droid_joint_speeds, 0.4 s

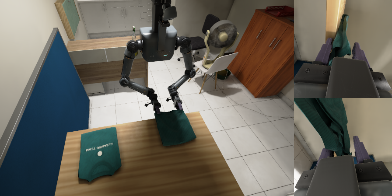R joints 18 24 -73 92 65 -19 -67, 548 -105 801, 100 1 -3, 3 0 100, 50. L joints 15 23 -69 93 62 -17 111, 548 103 802, 100 0 -4, 4 0 100, 52. Torso joints 347. Base. Camera 1245 -354 1838, -65 13 -75, 19 98 1

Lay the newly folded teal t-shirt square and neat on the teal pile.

[0.00, -0.01, 0.00, -0.02, 0.00, 0.01, 0.01, 0.52, 0.00, 0.00, 0.00, -0.02, 0.00, 0.01, 0.01, 0.50, 0.000, 0.000, 0.000, 0.000]
